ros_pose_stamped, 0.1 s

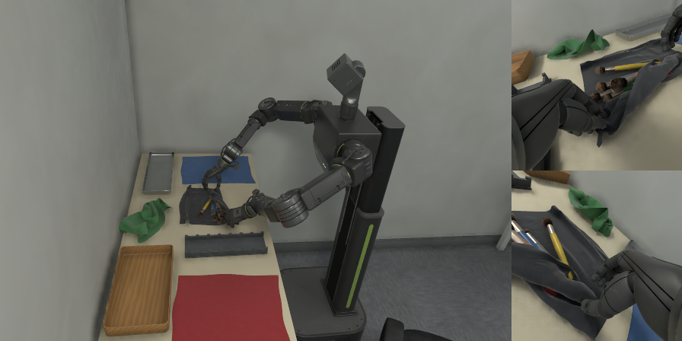R 549 -202 36, 2 15 -99, 98 21 5, 31, tips 13 18 104, 18 61 105, 3 61 105, -10 61 102, -23 63 91. L 474 14 22, 0 -47 -88, -100 0 0, 0, tips 12 -35 105, 18 -45 106, 2 -43 106, -11 -38 102, -23 -40 92. Base. Camera 636 1297 1069, -16 -84 -52, -99 14 7
right_pose: {position: {x: 0.5493, y: -0.2021, z: 0.0357}, orientation: {x: -0.626, y: -0.776, z: -0.065, w: 0.037}}
right_gripper: {position: 0.0307}
right_thumb: {thumb_x: 0.0127, thumb_y: 0.0178, thumb_z: 0.1045}
right_index: {index_x: 0.0176, index_y: 0.0610, index_z: 0.1054}
right_middle: {middle_x: 0.0032, middle_y: 0.0610, middle_z: 0.1054}
right_ring: {ring_x: -0.0104, ring_y: 0.0612, ring_z: 0.1023}
right_little: {little_x: -0.0228, little_y: 0.0626, little_z: 0.0914}
left_pose: {position: {x: 0.4741, y: 0.0142, z: 0.0220}, orientation: {x: 0.686, y: -0.685, z: 0.171, w: 0.172}}
left_gripper: {position: 0.0000}
left_thumb: {thumb_x: 0.0117, thumb_y: -0.0354, thumb_z: 0.1053}
left_index: {index_x: 0.0183, index_y: -0.0451, index_z: 0.1064}
left_middle: {middle_x: 0.0015, middle_y: -0.0432, middle_z: 0.1064}
left_ring: {ring_x: -0.0107, ring_y: -0.0381, ring_z: 0.1024}
left_little: {little_x: -0.0233, little_y: -0.0396, little_z: 0.0921}
base: {forward: 0.0000, left: 0.0000, turn_left: 0.000}

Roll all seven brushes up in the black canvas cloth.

right_pose: {position: {x: 0.5486, y: -0.2001, z: 0.0169}, orientation: {x: -0.626, y: -0.776, z: -0.070, w: 0.032}}
right_thumb: {thumb_x: 0.0128, thumb_y: 0.0178, thumb_z: 0.1045}
right_index: {index_x: 0.0179, index_y: 0.0617, index_z: 0.1055}
right_middle: {middle_x: 0.0033, middle_y: 0.0608, middle_z: 0.1055}
right_little: {little_x: -0.0227, little_y: 0.0627, little_z: 0.0913}
left_pose: {position: {x: 0.4742, y: 0.0142, z: 0.0220}, orientation: {x: 0.686, y: -0.686, z: 0.171, w: 0.172}}
left_thumb: {thumb_x: 0.0163, thumb_y: -0.0676, thumb_z: 0.0885}
left_index: {index_x: 0.0158, index_y: -0.0257, index_z: 0.0969}
left_middle: {middle_x: 0.0042, middle_y: -0.0328, middle_z: 0.1006}
left_ring: {ring_x: -0.0106, ring_y: -0.0383, ring_z: 0.1023}
left_little: {little_x: -0.0232, little_y: -0.0400, little_z: 0.0921}
base: {forward: 0.0000, left: 0.0002, turn_left: 0.000}
